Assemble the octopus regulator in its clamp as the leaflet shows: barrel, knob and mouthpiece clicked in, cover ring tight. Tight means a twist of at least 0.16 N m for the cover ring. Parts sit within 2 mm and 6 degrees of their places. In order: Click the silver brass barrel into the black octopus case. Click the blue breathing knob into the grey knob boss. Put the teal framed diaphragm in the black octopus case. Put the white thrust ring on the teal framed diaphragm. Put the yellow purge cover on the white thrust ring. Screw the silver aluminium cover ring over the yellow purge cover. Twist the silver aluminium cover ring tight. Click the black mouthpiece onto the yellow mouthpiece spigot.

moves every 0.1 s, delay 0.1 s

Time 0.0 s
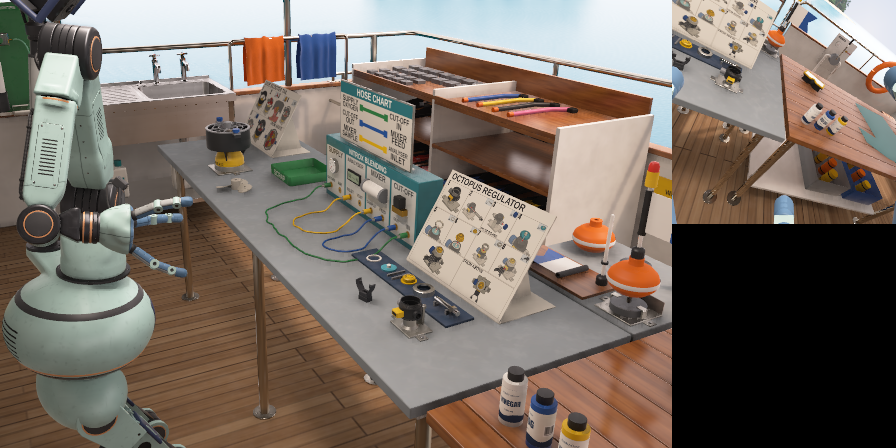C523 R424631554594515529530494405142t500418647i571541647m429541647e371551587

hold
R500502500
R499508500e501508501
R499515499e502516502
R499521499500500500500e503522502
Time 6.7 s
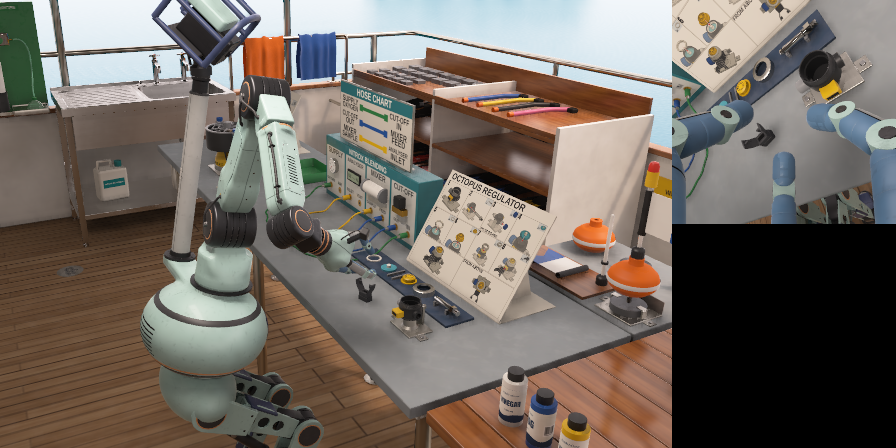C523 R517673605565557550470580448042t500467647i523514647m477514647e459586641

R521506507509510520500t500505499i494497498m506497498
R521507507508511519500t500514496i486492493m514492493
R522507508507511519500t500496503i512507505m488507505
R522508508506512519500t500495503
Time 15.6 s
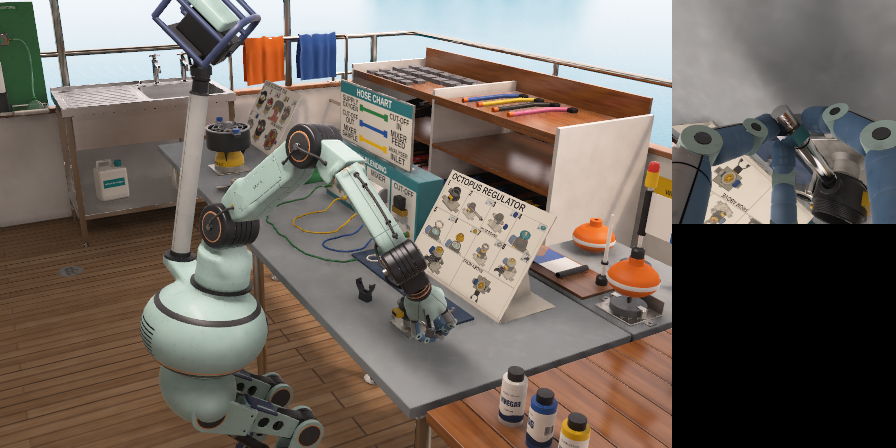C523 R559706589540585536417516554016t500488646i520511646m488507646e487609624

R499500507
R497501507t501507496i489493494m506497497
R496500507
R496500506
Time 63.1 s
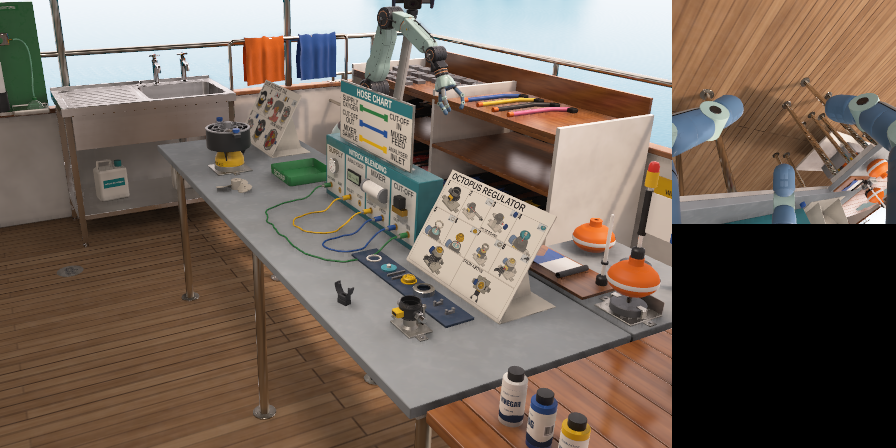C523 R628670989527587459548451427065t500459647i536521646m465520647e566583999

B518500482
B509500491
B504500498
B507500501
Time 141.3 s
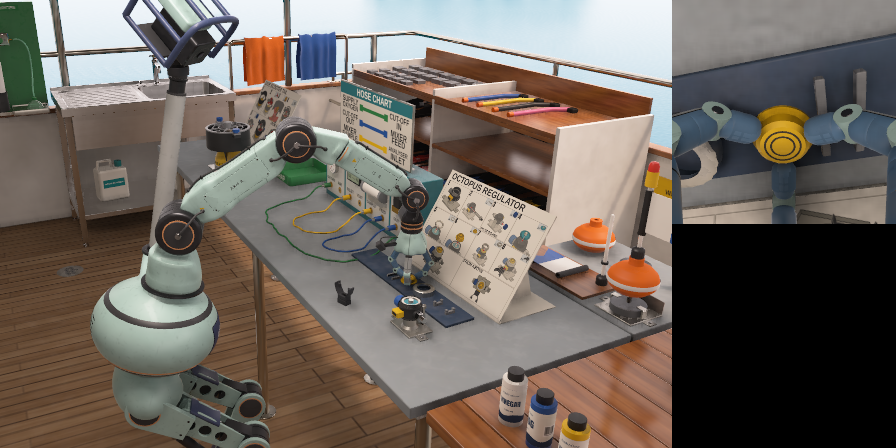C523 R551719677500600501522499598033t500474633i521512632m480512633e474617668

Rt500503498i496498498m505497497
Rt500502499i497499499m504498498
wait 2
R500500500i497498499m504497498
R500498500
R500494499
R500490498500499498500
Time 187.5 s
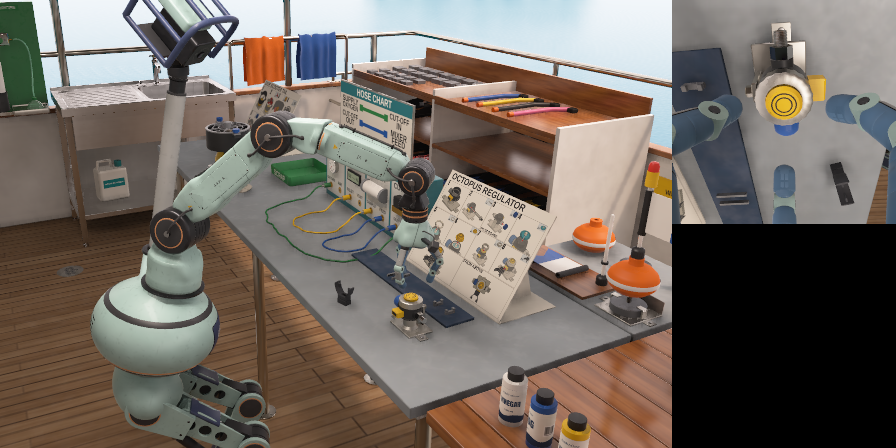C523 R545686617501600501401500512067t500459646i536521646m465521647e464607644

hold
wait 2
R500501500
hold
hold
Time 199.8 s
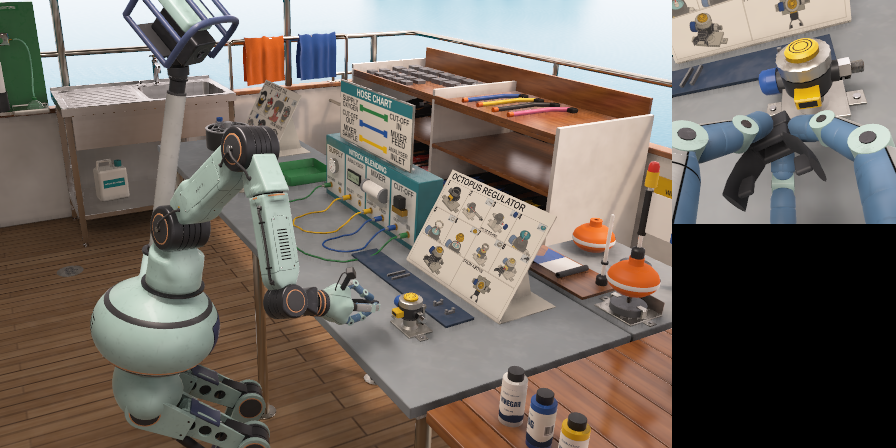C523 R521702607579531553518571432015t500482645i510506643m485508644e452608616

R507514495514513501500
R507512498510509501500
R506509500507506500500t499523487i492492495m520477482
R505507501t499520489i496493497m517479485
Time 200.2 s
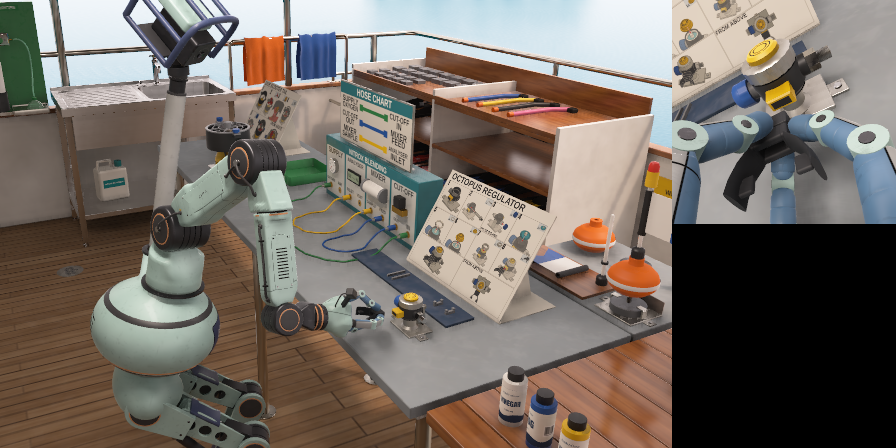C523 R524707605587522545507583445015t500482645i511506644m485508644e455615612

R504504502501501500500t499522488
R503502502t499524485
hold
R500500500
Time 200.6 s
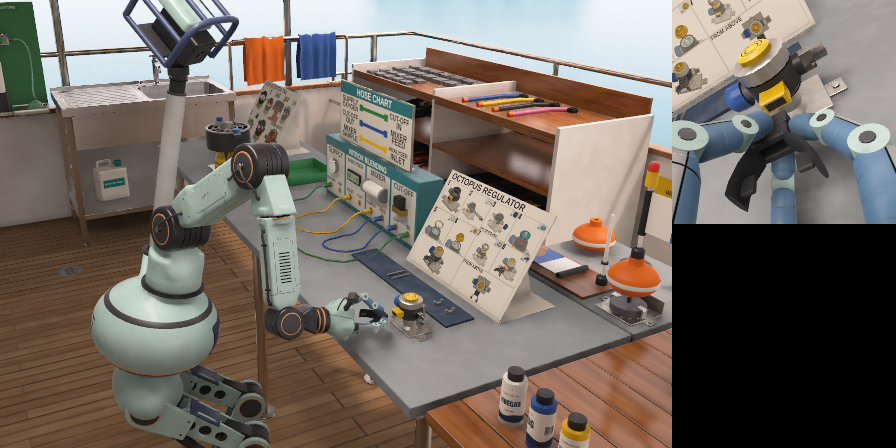C523 R526709606587521543506584447016t500482645i512506644m485508645e457617611

hold
R501500500500501499500
R505501501501503493500
R510502501502505488500
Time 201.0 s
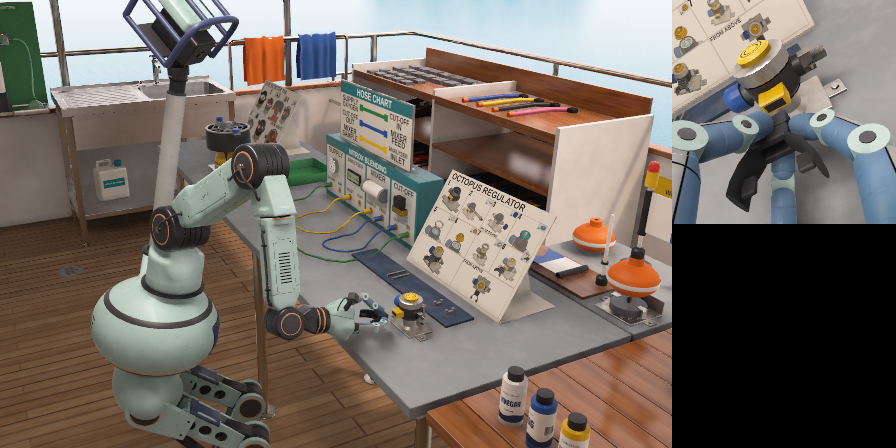C523 R527709606588520542507584447016t500482645i512506644m485508645e457617611

R511502502501504491500t499525484i494491495m519479483
R509500504t499525484
R506500503t499523486i496492497m518479485
R505500502t499523486
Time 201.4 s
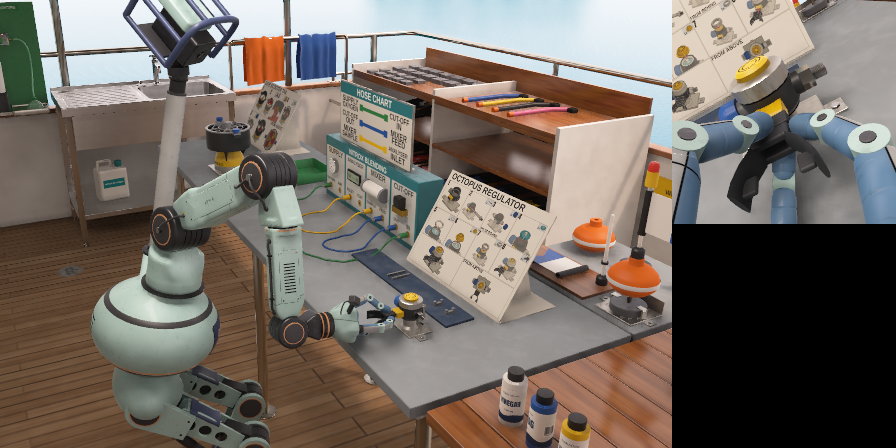C523 R531709607592510539513584447016t500483644i512506644m485508645e461622611

R504500502t499523486
R503500502t499524485
R503500502t499524485m518479484
R504500502t499524485
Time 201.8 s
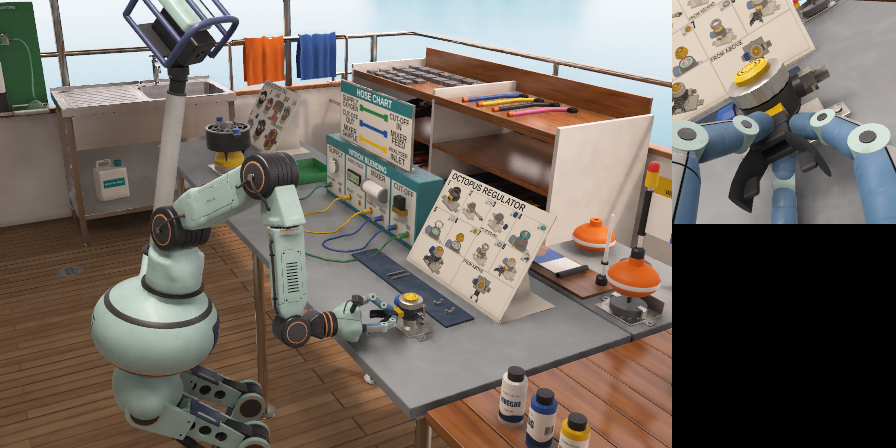C523 R532709607592510539513584447016t500483644i512506645m485509645e462622611

R505500502t499523486
R506500503t499525484i492490494m521477481
R508500504t499527482i488488491m524475478
R509500505t499529481i485487489m526474475
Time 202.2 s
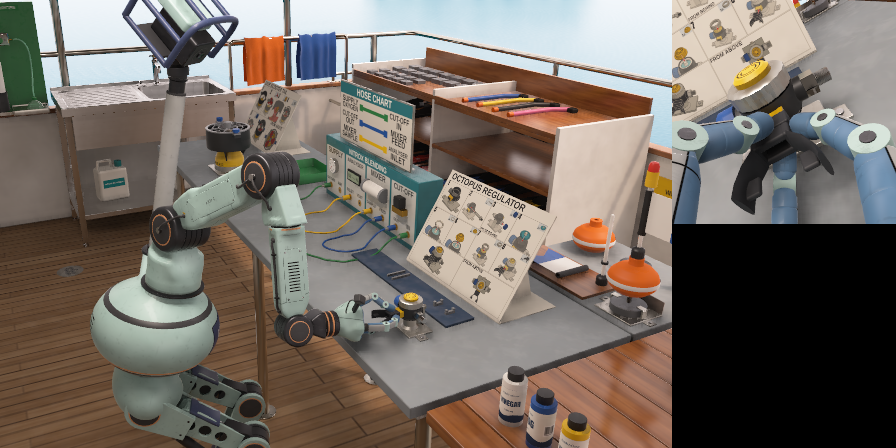C523 R534709608592510539513584447016t500483644i512506645m486509644e463622612

R509500504t499526483
R510500505t499526483i486487490m525474476
R511500505t500524486i473485477m529482477
R510500505
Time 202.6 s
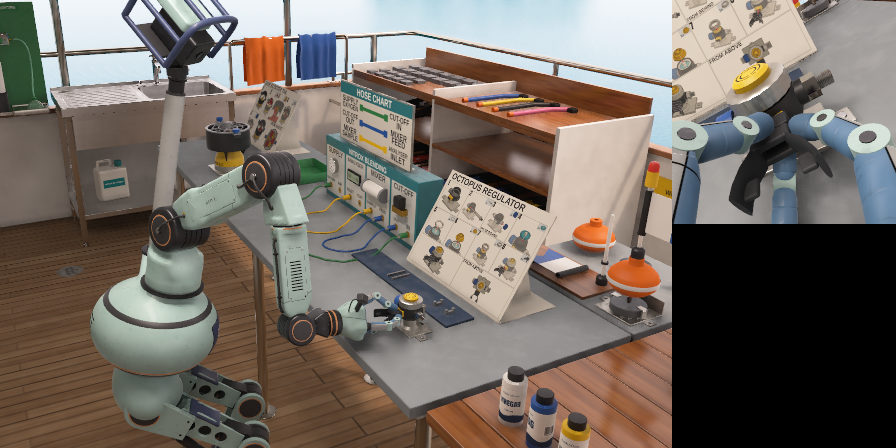C523 R535709609592510539513584447015t500483644i511506644m486509644e464622613

hold
hold
hold
R504501502
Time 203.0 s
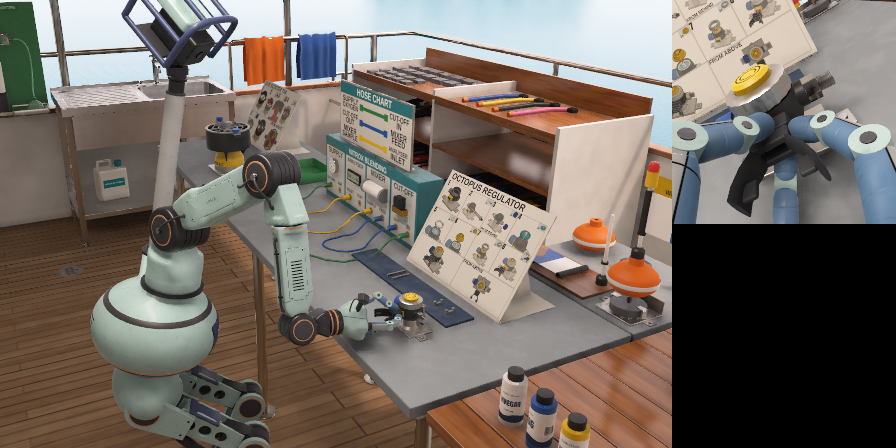C523 R536709609592510539513584448014t500483644i510506643m486510644e464622613

R500500500
R498500499
R497500499
hold
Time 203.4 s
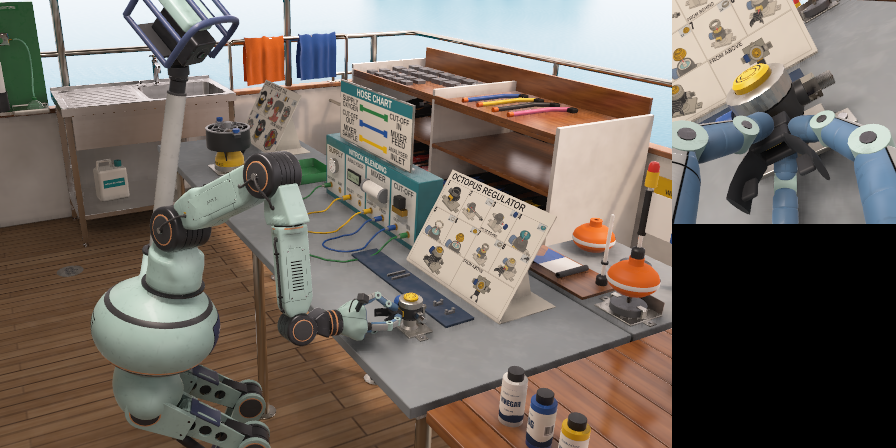C523 R535709609592510539513584447015t500483644i510506643m486509644e464622613

hold
R499500500t500519490i480488485m523486484
R501500500t500507497i493496496m508495496
Rt500499500i501500500m499500500
Rt500497500i502501500m498501500
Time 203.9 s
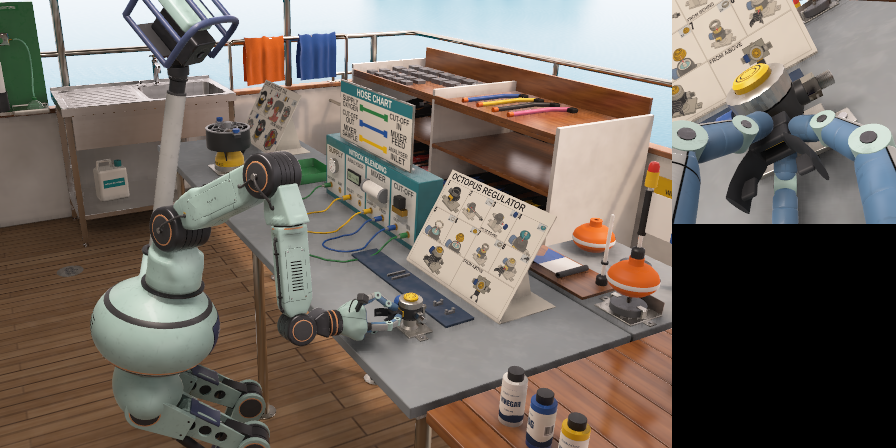C523 R535709609592510539513584447016t500482645i511506644m485510644e464622613

R501499500t500495500i504502500m497502500
R500498500t500482501i519511502m484508501
R500497501t500482501i520511502m481510501
R500497500t500488501i515509502m485507501
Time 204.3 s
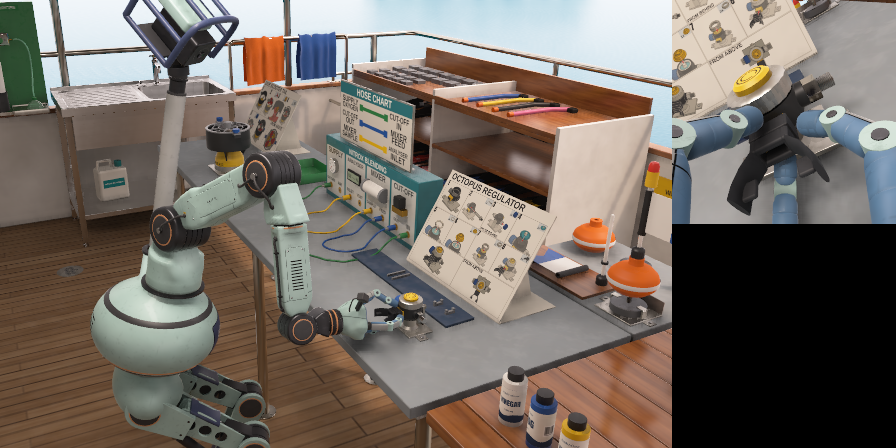C523 R535708609592510539513584447039t500470645i521512645m476515645e463622613

R500497500i507504501m494503501
R500498500t500500501m498501501
R500498500
R500498500m501500500
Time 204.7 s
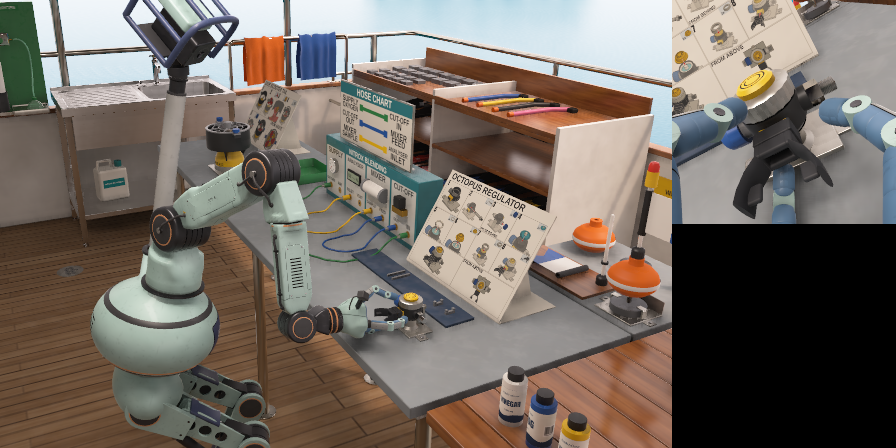C523 R535707609592510539513584447059t500463646i532518646m466519647e463621614

R498499499
R496499498t500498500i502501500m499500500
R494499497m499500500
R492498496
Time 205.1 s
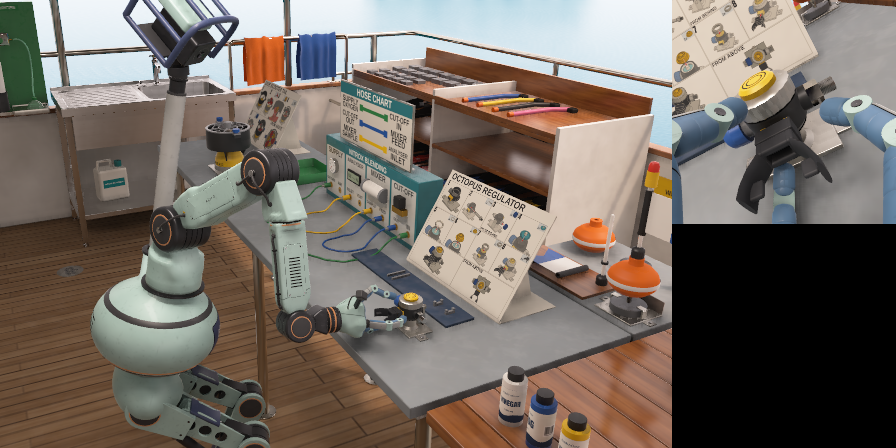C523 R534707608592510539513584447060t500462647i533519646m466519647e462620613

R486497493
R480495490t500494500i505503500m495503500
R478491489t500490500i509505500m492505500
R477485488501500500500
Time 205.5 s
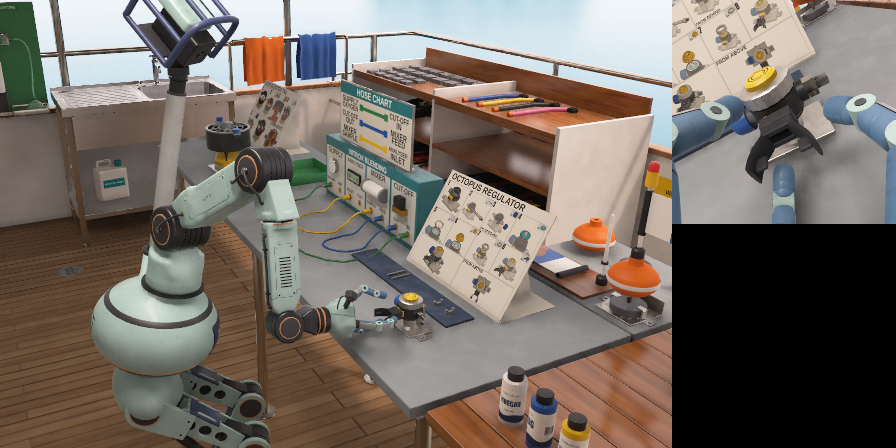C523 R527705605592510539513584447067t500458647i536520646m464521647e459619611

R476477488
R477472489
R483475491
R489483494
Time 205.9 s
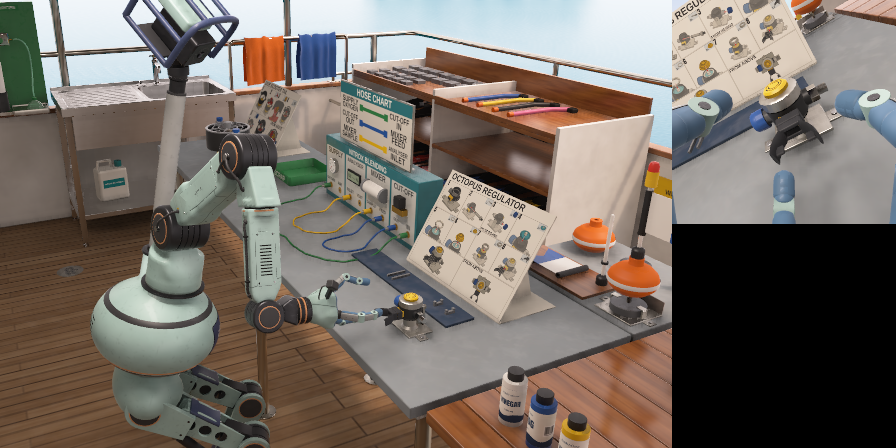C523 R517695600592510538513584448081t500451647i542524646m458524647e451611611

R495492497
hold
hold
hold
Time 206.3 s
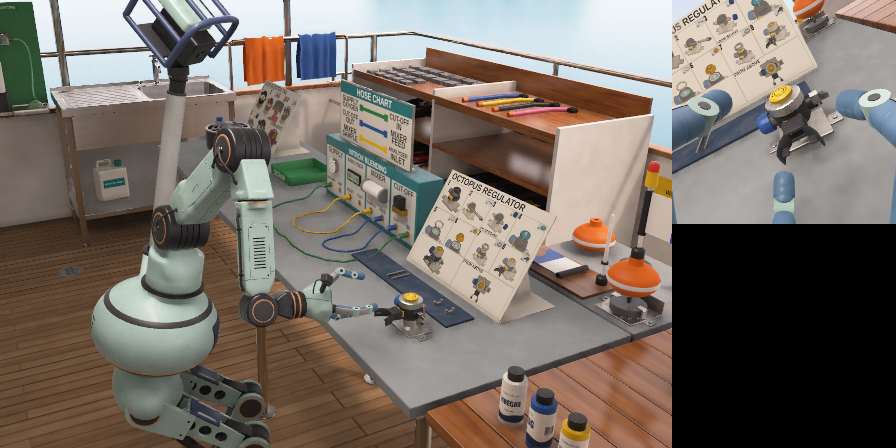C523 R515692599592510539513584448081t500451647i542524646m458524647e448608612

hold
hold
hold
hold
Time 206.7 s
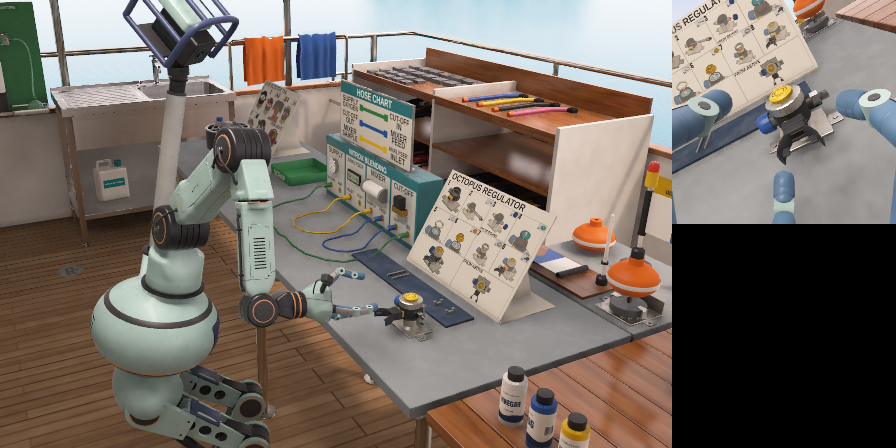C523 R515692599592509539513584448081t500451647i542524646m458524647e448608611

hold
hold
hold
hold
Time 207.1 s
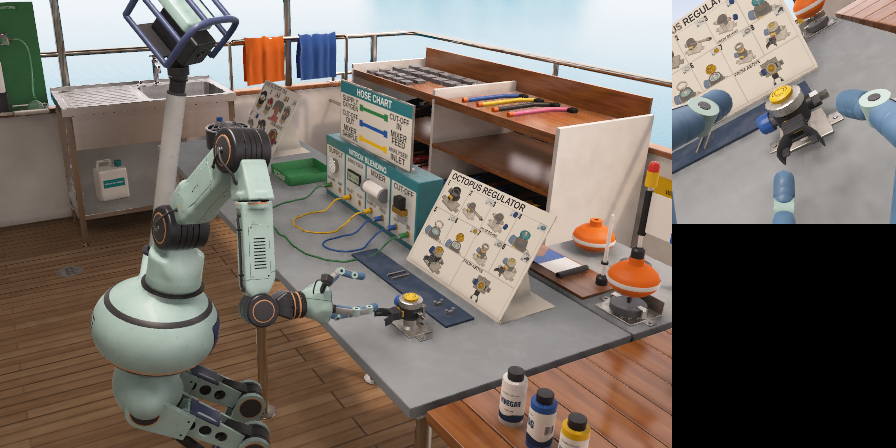C523 R515692599592509539513584448081t500451647i542524646m458524647e448608611

done
